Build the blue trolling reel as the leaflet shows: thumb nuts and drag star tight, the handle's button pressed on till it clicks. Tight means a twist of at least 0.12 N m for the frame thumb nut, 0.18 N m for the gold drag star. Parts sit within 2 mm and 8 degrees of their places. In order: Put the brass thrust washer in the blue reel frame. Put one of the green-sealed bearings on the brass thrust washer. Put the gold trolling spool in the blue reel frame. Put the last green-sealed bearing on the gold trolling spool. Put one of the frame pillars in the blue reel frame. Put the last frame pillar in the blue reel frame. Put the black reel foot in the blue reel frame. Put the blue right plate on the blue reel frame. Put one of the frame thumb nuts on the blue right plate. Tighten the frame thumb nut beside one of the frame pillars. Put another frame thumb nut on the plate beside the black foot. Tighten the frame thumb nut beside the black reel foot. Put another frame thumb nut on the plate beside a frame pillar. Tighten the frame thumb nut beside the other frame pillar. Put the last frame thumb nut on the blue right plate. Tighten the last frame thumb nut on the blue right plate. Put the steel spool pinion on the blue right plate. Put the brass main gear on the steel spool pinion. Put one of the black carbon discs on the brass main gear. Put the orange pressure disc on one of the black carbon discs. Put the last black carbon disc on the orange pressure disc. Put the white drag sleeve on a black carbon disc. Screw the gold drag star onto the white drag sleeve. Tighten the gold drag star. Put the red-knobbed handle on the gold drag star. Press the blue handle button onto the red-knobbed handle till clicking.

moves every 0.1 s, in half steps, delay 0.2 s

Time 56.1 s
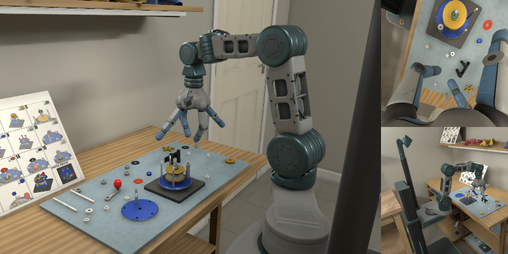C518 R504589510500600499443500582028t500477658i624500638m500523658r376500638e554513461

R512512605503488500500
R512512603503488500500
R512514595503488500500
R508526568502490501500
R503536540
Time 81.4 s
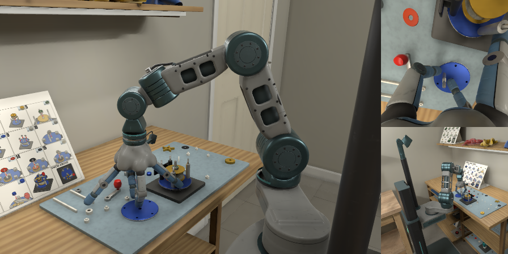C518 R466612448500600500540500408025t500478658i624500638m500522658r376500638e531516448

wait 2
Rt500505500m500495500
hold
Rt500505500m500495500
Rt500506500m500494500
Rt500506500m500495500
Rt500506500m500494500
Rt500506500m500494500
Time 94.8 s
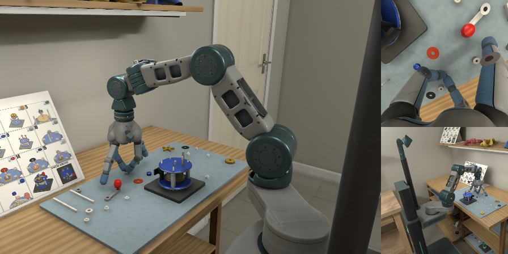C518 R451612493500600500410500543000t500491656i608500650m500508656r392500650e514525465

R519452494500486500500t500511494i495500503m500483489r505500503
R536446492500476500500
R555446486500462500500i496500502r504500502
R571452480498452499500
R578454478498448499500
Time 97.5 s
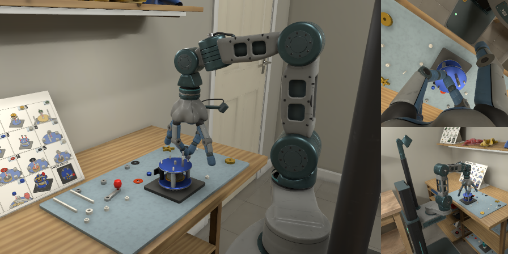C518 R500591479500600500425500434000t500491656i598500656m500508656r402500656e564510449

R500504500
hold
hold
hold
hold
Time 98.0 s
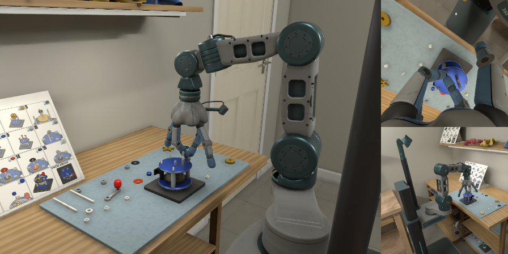C518 R500592479500600500425500434000t500491656i598500656m500508656r402500656e564510449

R500504500500504500500
R500508500500518500500
R500506500500558500500
R500502500500598500500
R499502502500618500500
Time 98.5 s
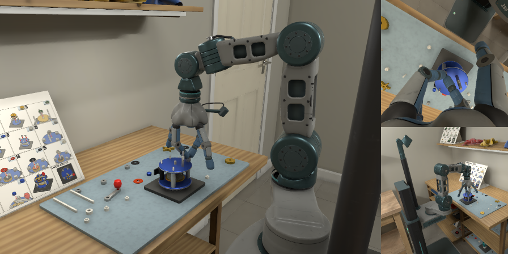C518 R500593479500600500419500442000t500491656i598500656m500508656r402500656e563510449

R499502502500624500500
R499502502500624500500e501502506
R499502502498624499500
R502502501499624502500
R502502501500624500500
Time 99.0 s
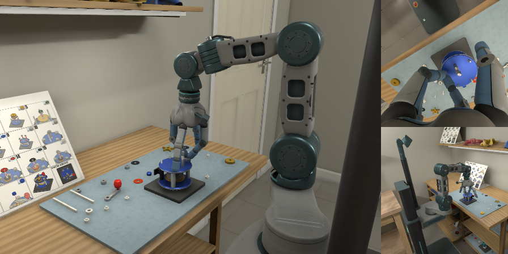C518 R500593479500600500415500553000t500491656i598500656m500508656r402500656e563510449

R502502501500624500500
R502502501498614499500
R502502501499566502500t500507496i507500496m500488493r493500496
R503500500500510500500t500500499i515500491m500498498r485500491
R503500500500446500500t500495501i519500488m500505501r475500483
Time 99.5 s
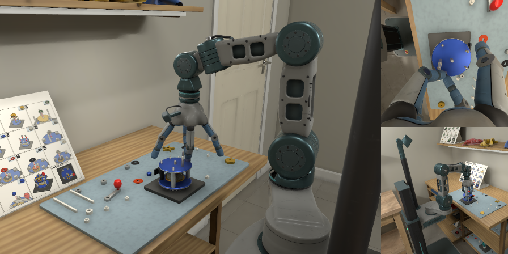C518 R500593480500600500494500600000t500491656i598500656m500508656r402500656e563510449

R503500500500400500500i519500487m500506502
R501498498500380500500t500495502i515500489m500506503
R500498500500378500500t500498501m500503501r494500495
R499500502500376500500
R500500500500376500500
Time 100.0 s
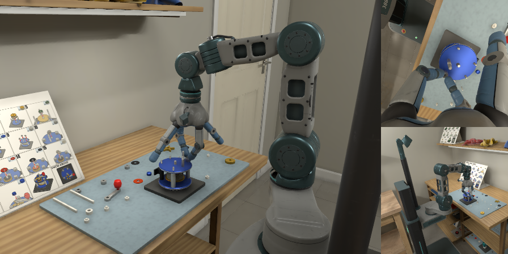C518 R500593479500600500433500574008t500486657i621500641m500513657r378500639e563510449

R498500499502378501500
R498500499502378501500t500505500m500496500
R500500500501378498500
R500502500501386498500t500505500m500496500
R500502500500432500500t500505500m500496500
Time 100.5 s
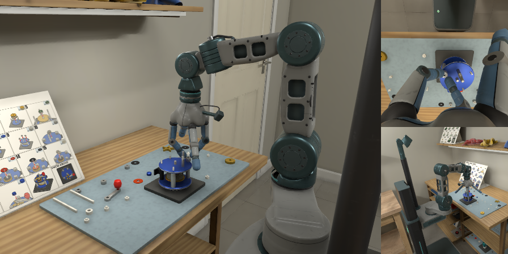C518 R500593479499600500404499471006t500488658i624500638m500513657r376500638e564510449

R500502500500492500500m500496500
R498502499500554500500t500501499m500499500
R498504499500600500500t500506496i499500501m500492495r502500502
R500504500500622500500t500512493i496500504m500483490r505500504
R500502500500626500500t500516491i493500506m500478486r507500506e500502503
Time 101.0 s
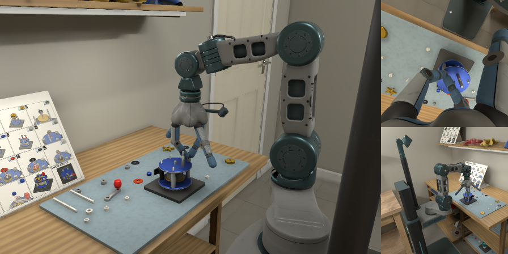C518 R500593479500600500410500456000t500492658i624500638m500509658r376500638e563510449

R500502500500626500500i493500506m500478487r507500506
R500504500500626500500i493500506r507500505
R499504502498624499500i493500505r507500505
R499504502499624502500i493500505r507500505
R500504500499626502500i494500504r507500505
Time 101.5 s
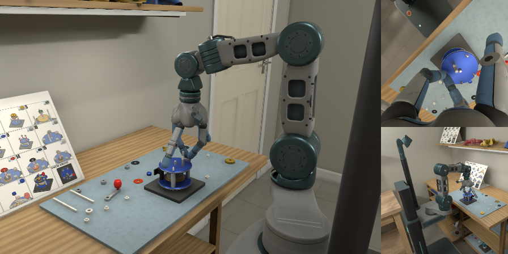C518 R500593479500600500422500562000t500492657i616500645m500509657r385500645e563510449

R500504500500616500500t500515491i494500504r506500504
R500504500498570499500t500510494i501500500m500485490r500500499
R500502500500512500500t500501497i509500493m500496496r490500493
R500502500500448500500t500494500i515500488m500504500r486500490
R500500500500402500500t500493500m500506500r488500491
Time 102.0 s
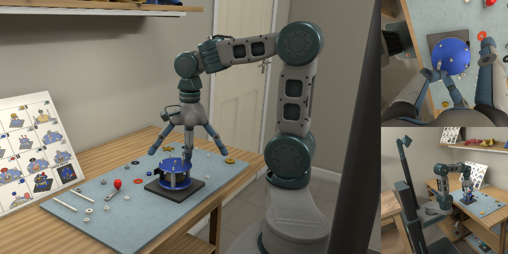C518 R500593479500600500495500600000t500492657i610500650m500509657r392500650e563510448

R500500500500382500500t500494501i506500495m500507501r492500493
R502500501500378500500t500498501i503500497m500504501
R500500500500378500500
R500500500500376500500
R498500499500376500500i501500499
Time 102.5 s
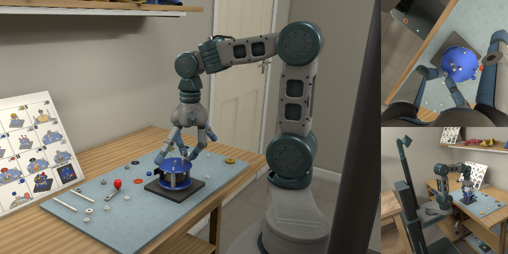C518 R500593480500600500412500548010t500486658i623500639m500515657r376500639e563510449

R500500500502378501500t500506500m500495500
R500500500502378501500
R500502500501388498500t500506500m500495500
R498502499501434498500t500499499m500494499
R498504499500490500500t500504498m500495498
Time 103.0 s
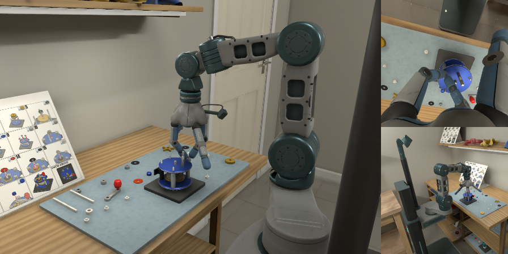C518 R501593479499600500413499451002t500490658i624500638m500511658r376500638e564510449

R500504500500554500500t500510495i498500502m500488493r502500502
R502504501500600500500t500515492i494500505m500482488r506500505e502502504
R500504500500622500500t500515492i493500506m500480487r507500506
R500504500500626500500i493500506r507500506
R499504502498626499500i493500505r507500505
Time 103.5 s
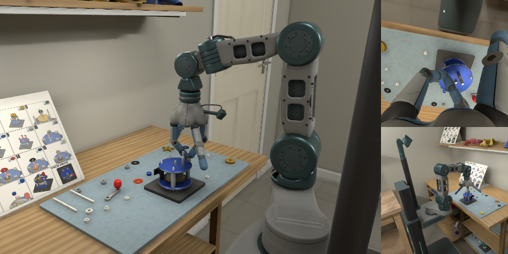C518 R500593479500600500403500477000t500492657i621500641m500509657r379500641e564510449

R499504502500624500500i493500505r507500505
R499504502500624500500i493500505r507500505
R499504502500626500500i493500505r507500505
R500504503499626502500i493500505r507500505
R502504501500616500500i494500503r506500504
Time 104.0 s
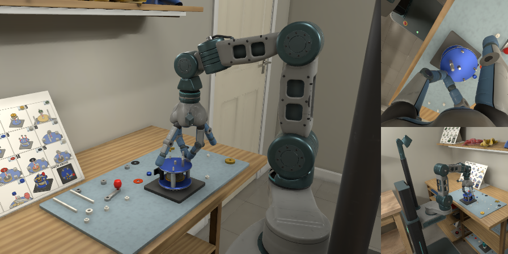C518 R500593479500600500437500578000t500493657i611500649m500509657r389500649e563510449

R502502501500570500500t500509494i501500499m500485491r499500499
R502502501500520500500t500500498i512500492m500496497r492500495
Rt500494500i517500487m500504500r483500487
Rt500493500i516500488m500506500
Ri508500493m500507501r489500491
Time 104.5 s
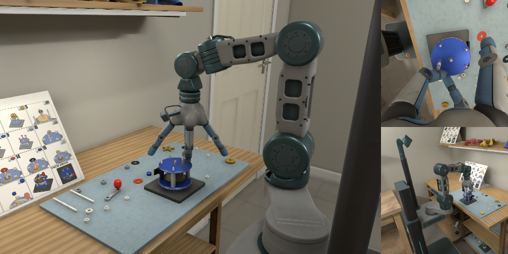C518 R500593479499600500494500600000t500492657i611500648m500508657r390500650e563510448

Rt500497501i505500496m500506502r494500495
Rt500500501m500502501
R500500500500474500500
R500498500500426500500m500499500
R500498500500390500500
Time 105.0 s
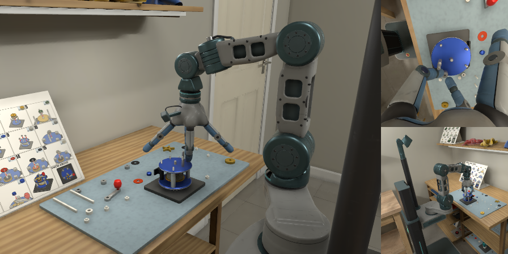C518 R500593479500600500493500600011t500485658i624500638m500515658r376500639e563510448

R498500499500378500500
R498500499500376500500
R500500500502378501500
R502500501502378501500
R500500500501378498500
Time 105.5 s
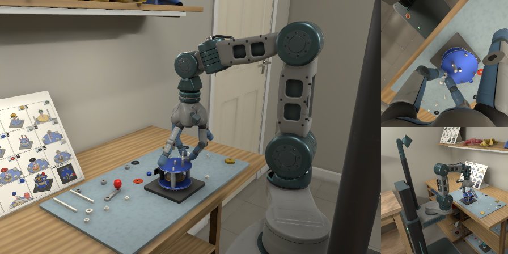C518 R500593479500600500412500547009t500486658i624500638m500514658r376500638e563510448

R498500499501378498500t500506500m500494500
R498502499500378500500
R500502500500406500500t500506500m500494500
R499502502500460500500t500503499m500498499
R500504500500524500500t500508496i499500501m500490494r501500501e504504505
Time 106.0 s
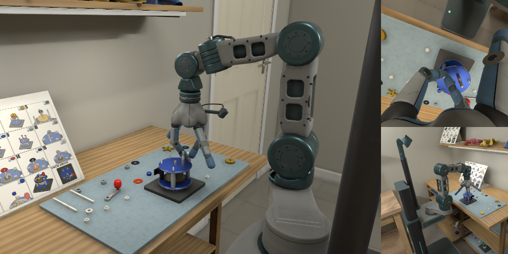C518 R500593479500600500418499443002t500490658i624500638m500511658r376500638e563510449

R500504500500580500500t500512493i495500504m500482489r504500504
R501504498500612500500t500515491i493500506m500478486r507500506
R498504499500624500500i493500506r507500506
R498504499500626500500i493500505r507500506
R498504499500626500500i493500505r507500505
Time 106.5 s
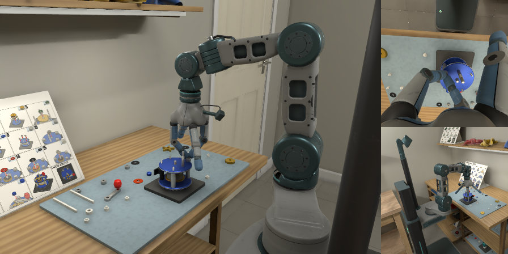C518 R500593480500600500401500488000t500493657i619500642m500509657r380500642e564510449

R499504502498624499500i493500505r507500505
R499504502499624502500i493500505r506500504
R499504502499626502500i493500505r507500505
R499504502500626500500i493500504r507500504
R499502502500596500500t500513492i497500502m500480488r503500502e502500504
